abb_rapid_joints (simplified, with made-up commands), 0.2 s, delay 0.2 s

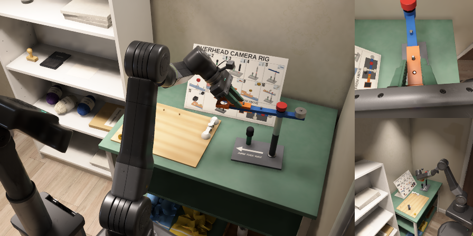R joints -14 40 80 -50 68 -69, 646 -60 259, 20 -68 -71, -96 -28 1, 25. Torso joints 415. Camera -343 -483 1143, 60 43 -67, 56 -83 -3
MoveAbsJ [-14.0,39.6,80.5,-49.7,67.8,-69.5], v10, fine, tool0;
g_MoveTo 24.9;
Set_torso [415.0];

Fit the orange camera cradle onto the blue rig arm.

MoveAbsJ [-14.0,39.6,80.4,-49.6,67.9,-69.6], v10, fine, tool0;
g_MoveTo 42.9;
